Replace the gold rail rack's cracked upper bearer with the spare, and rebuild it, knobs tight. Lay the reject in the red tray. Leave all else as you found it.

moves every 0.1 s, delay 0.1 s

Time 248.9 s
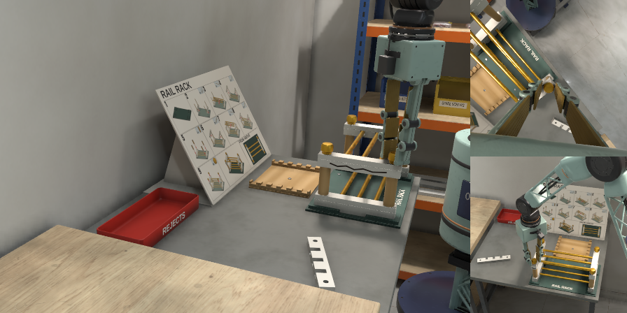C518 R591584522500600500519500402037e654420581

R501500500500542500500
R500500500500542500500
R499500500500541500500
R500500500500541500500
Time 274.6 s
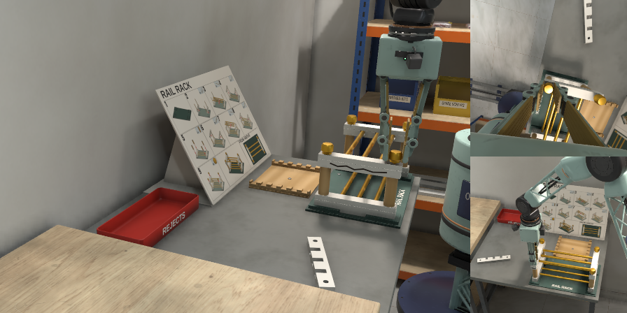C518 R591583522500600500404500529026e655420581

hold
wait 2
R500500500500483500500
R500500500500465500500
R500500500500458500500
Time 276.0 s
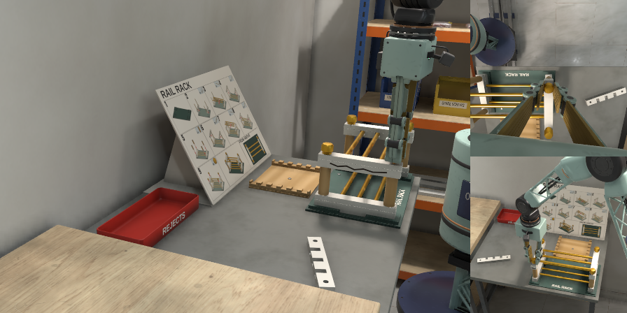C518 R591583522500600500463500407026e655420581

R500500500500458500500
R500500500500458500500
R500500500500458500500
R499500500500458500500
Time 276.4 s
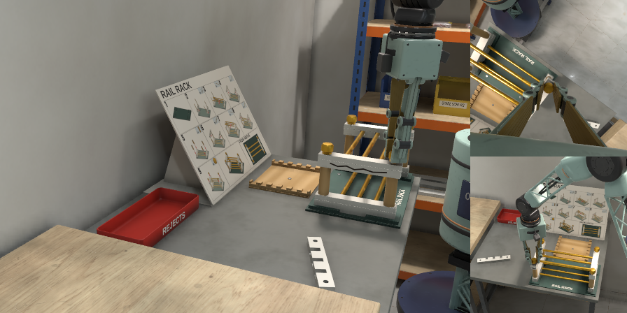C518 R591583522500600500524500403026e655420582

R499500500500458500500
R500500500500458500500
R500500500500458500500
R500500500500458500500
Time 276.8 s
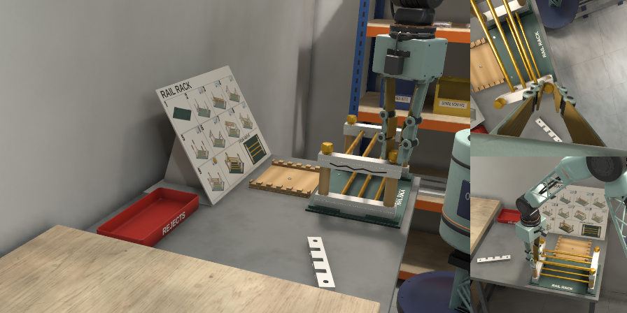C518 R591583522499600500576500435026e655419582

R500500500500458500500
R500500500500458500500
R500500500501458500500
R500500500501458500500
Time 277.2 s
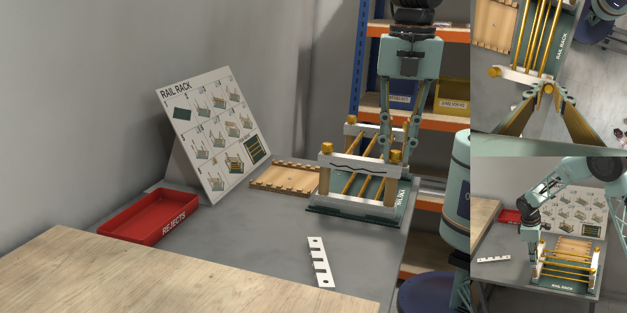C518 R591583522500600500600500491026e655419582

R500500500500458500500
R500500500500458500500
R500500500500458500500
R500500500501458500500
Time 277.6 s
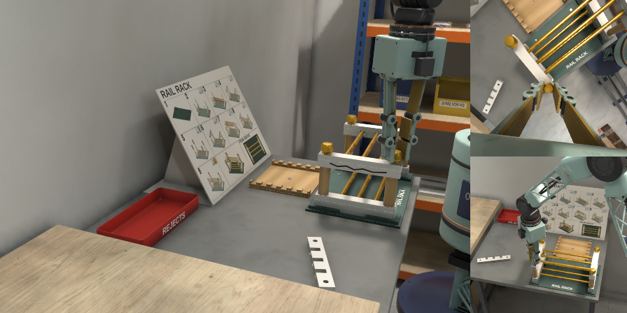C518 R591583522500600500590500543026e655419582

R500500500500458500500
R500500500500458500500
R500499500500458500500
R500499500501458500500
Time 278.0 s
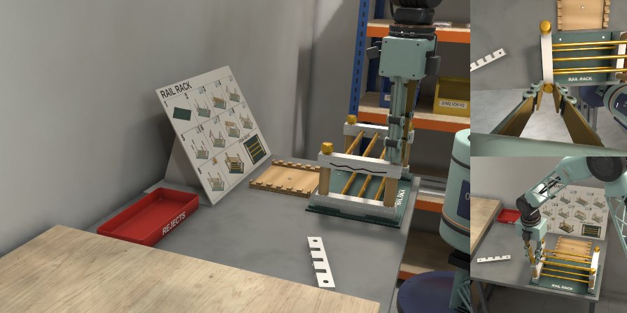C518 R591583522500600500541500591026e655419582

R500499500500458500500
R500500500500458500500
R500498500500463500500
R500496500500478500500
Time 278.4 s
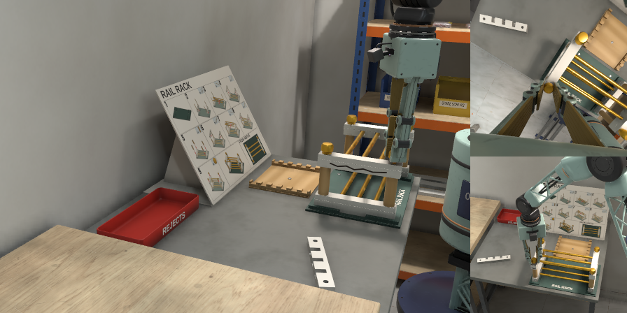C518 R591583522500600500489500599026e655419582

R500495500
R500496500
hold
hold
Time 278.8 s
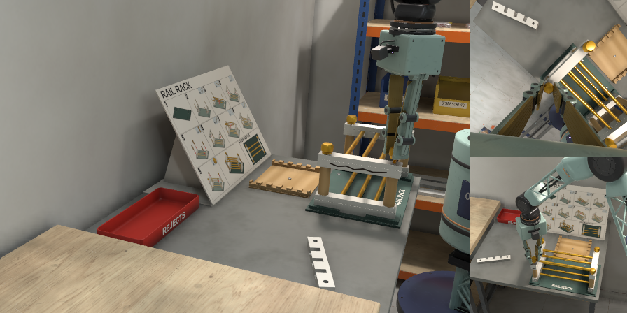C518 R591581522500600500477500597026e656419582

hold
R499492500500502500500
R498486497500506500500
R493488489500515500500
R487498480500525500500
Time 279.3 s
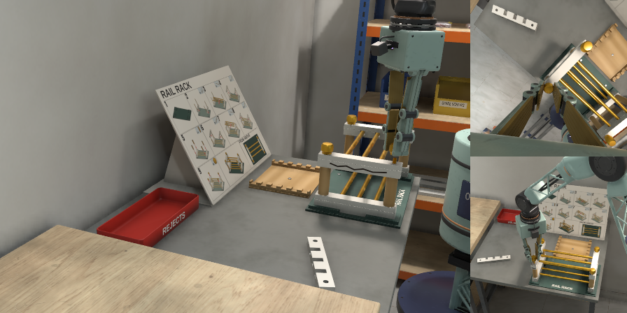C518 R590577521499600500483500599026e657418583

R483507476501532499500
R483511475500536500500
R484514476499537501500
R486514479499538502500
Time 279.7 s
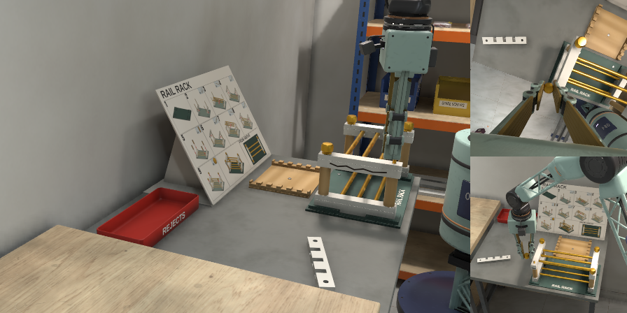C518 R584580511501600502531498595026e649424574

R486515480499538502500
R487516481499538501500
R487515482499537501500
R488515483499537501500
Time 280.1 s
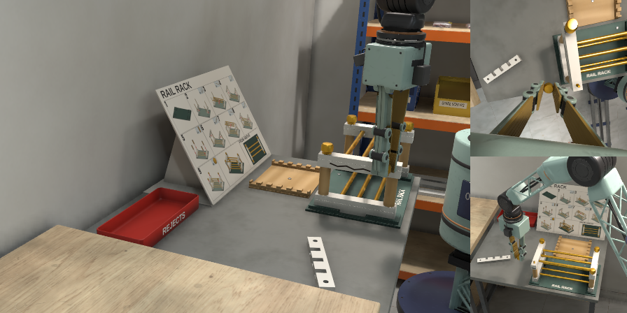C518 R580586503501600501572499569026e645429568

R488516483499538501500
R489518484499538501500
R489518484499538501500
R489519484499537502500
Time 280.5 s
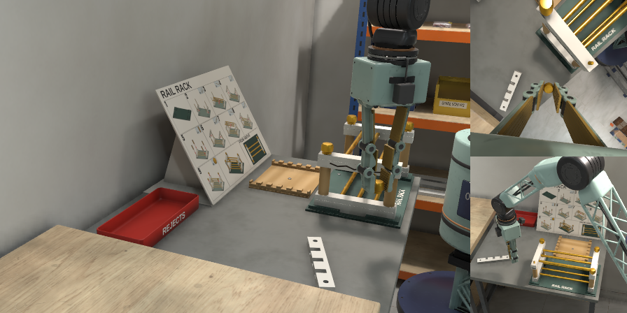C518 R575592496501600501598499521026e639435561

R489521483499537501500
R489524484499537501500
R490528485499537501500
R491529487499536501500
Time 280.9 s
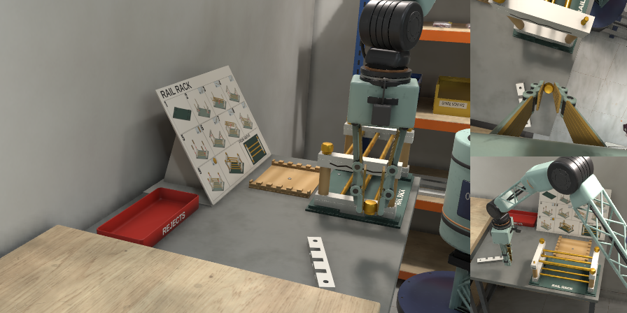C518 R570603488501600501592500461026e632445552

R494526491499527501500
R497520496499516501500
R500510499499507501500
R500503500
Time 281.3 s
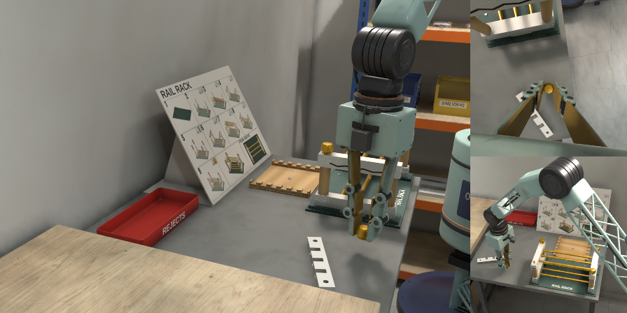C518 R568613485501600501573500432026e629450548

hold
R500500500500500500500
R500502500
R500509500
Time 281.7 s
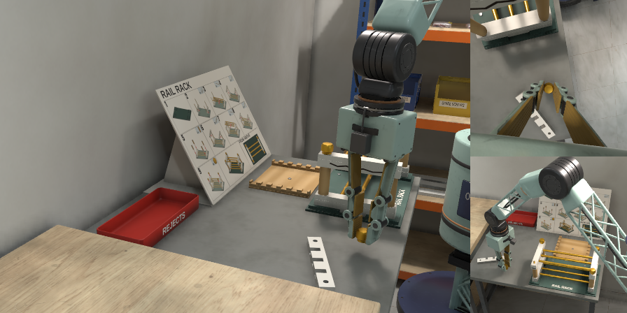C518 R568613484500600500573500431026e629449548

R500515500
R500517500
R500512500
R500506500
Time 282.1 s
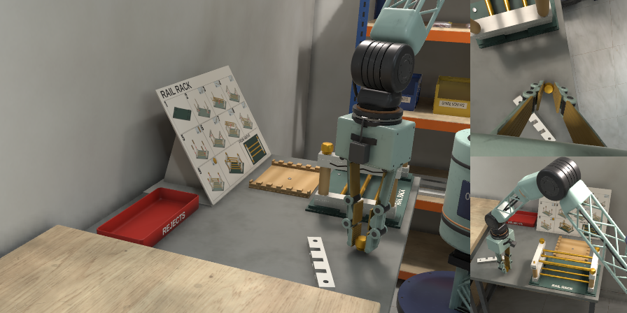C518 R568618484500600500573500431026e626453546

hold
hold
hold
R500500500500500500516
hold
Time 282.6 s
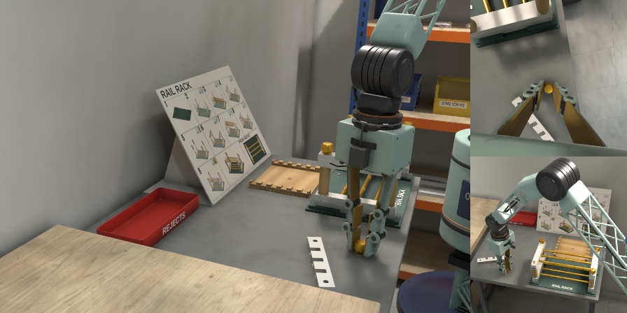C518 R568619485500600500573500431026e626453546

hold
hold
hold
hold
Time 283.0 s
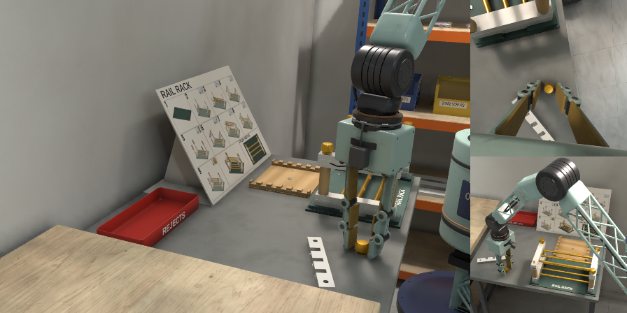C518 R568619485500600500573500431042e626453546

R500496500
R500488500
R500479501500503500503
R500473503500508500500
R499470509500517500500
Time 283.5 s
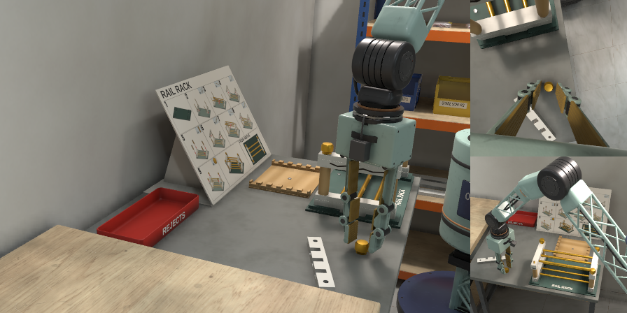C518 R568615485500600500572500430042e628450548

R497469516501528500500
R496471521501535499500
R496475522500538499500
R496479523500538499500
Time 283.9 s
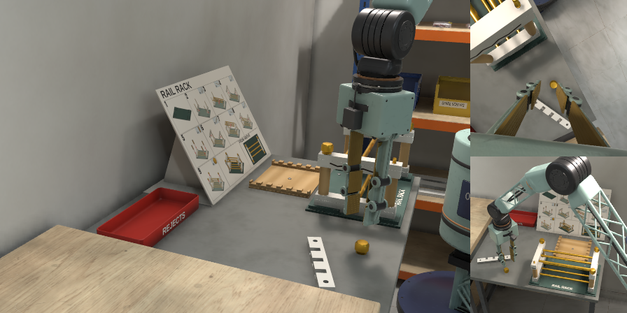C518 R567601491500600500536500407045e632441557

R496480522501537500500
R496482521501537500500
R496483521501537500500
R496483521501537499500
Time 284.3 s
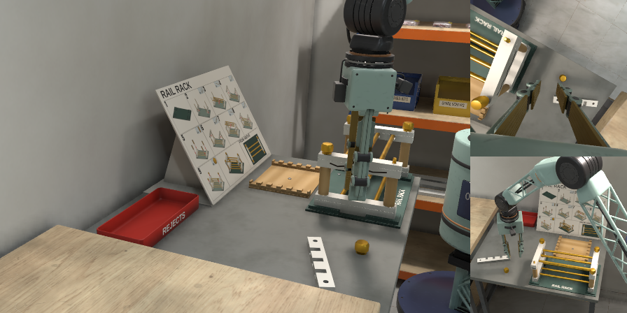C518 R565593501499600499481499402045e634436565

R496484520501537499500
R496484521501537500500
R497485521501537500500
R497486521501537500500
